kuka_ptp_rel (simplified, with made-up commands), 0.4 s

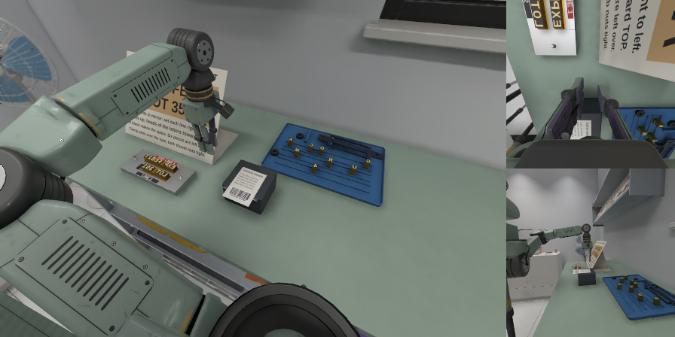R joints -91 109 79 99 70 98 85, 612 305 944, 0 0 -100, 99 -10 0, 24. Torso joints 589. Base. Head 21 46. Camera 231 28 1319, 64 24 -73, 35 -94 0

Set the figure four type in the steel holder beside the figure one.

PTP_REL {A1 10.05, A2 2.27, A3 0.48, A4 3.80, A5 -2.42, A6 -2.41, A7 -13.66}
